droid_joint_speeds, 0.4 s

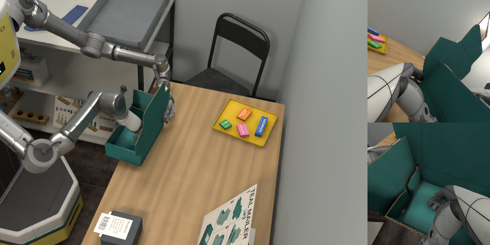R joints 51 21 -65 97 43 -76 96, 583 86 799, -35 40 -84, 90 -9 -42, 83, tips 10 -2 134, 25 100 136, 7 95 135, -10 92 130. L joints 32 30 -13 64 111 -68 -3, 672 165 832, -36 -90 -26, -93 38 -2, 104, tips 9 9 133, 25 -112 135, 7 -111 136, -11 -112 131. Torso joints 718. Base. Camera 1024 -1110 2137, -12 69 -72, 97 22 5

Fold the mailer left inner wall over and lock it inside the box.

[0.00, 0.00, 0.00, -0.01, 0.00, 0.00, -0.01, 0.38, 0.001, 0.022, 0.000, 0.000, -0.010, 0.000, 0.000, -0.006, -0.002, 0.000, 0.000, 0.000, 0.00, -0.02, -0.01, 0.01, 0.01, -0.02, 0.03, 0.00, 0.000, 0.000, 0.000, 0.000, 0.000, 0.000, 0.000, 0.000, 0.000, 0.000, 0.000, 0.000, 0.000, 0.000, 0.000, 0.000]
